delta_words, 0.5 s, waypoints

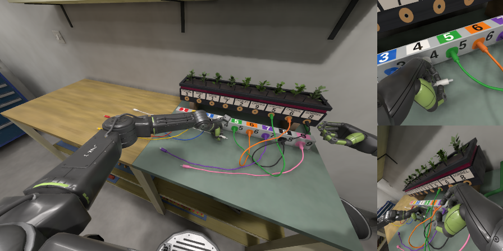R 486 337 324, -97 20 16, 17 1 99, 9, tips 17 30 106, 18 65 108, 6 43 74, -9 40 66, -21 39 59. L 175 509 452, 40 89 -21, -36 -6 -93, 1, tips 18 -34 105, 19 -58 106, 6 -43 71, -10 -40 63, -21 -39 57. Base. Camera 505, 0 68 74, 100 0 0

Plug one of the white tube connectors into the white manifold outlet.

R right 0 open 1t500500500i500500500m500500500r500500499l500501500 L up 12 tipnear 1 ccw 3 close 1t500494498i501506498m500500494r500500495l500500496 B500500500
